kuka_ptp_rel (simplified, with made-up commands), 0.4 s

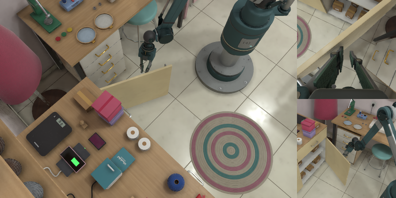R joints 76 51 160 16 78 -57, 306 -769 209, 32 -13 -94, -36 -93 1, 25. Torso joints 34. Camera 1202 -742 1906, -37 0 -93, 2 100 -1

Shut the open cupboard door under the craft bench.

PTP_REL {A1 -5.87, A2 0.18, A3 2.82, A4 1.18, A5 -6.06, A6 9.14}
